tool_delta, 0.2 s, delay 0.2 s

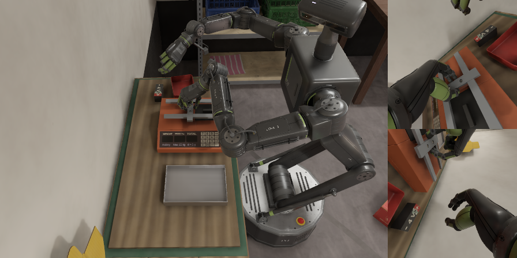R -161 817 1097, -76 65 -1, -10 -13 -99, 27, tips 15 26 125, 23 68 125, 7 68 125, -10 40 66, -21 39 59. L -41 893 924, -2 100 -1, 100 2 -2, 24, tips 15 -27 125, 24 -66 125, 6 -66 125, -10 -43 56, -22 -42 51. Base. Camera 1012, -2 75 66, 100 3 0

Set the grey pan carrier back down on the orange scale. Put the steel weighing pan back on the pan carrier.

R533559491500510498501t500500500i500500500m500500500r500500500l499500500 L468501462503499514510t500506500i500494500m500494500r500503508l500502504 B500500500
